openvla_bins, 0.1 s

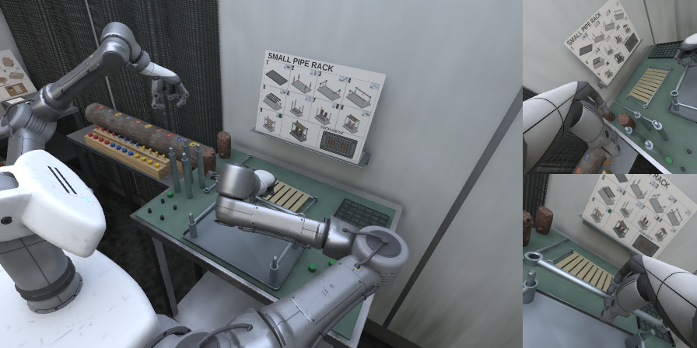R -8 75 904, 1 66 75, 58 -62 53, 1, tips 17 37 122, 20 60 123, 7 49 68, -11 46 60. L -290 -213 947, -4 80 60, -87 27 -42, 21, tips 16 -25 122, 17 -77 124, 6 -47 80, -11 -44 72. Base. Camera 745, 4 -80 -60

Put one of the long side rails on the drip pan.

128 129 129 128 128 128 0 128 128 128 128 128 128 128 128 128 128 128 128 128 128 128 128 128 128 50 128 128 128 128 128 128 128 128 128 128 128 128 128 128 128
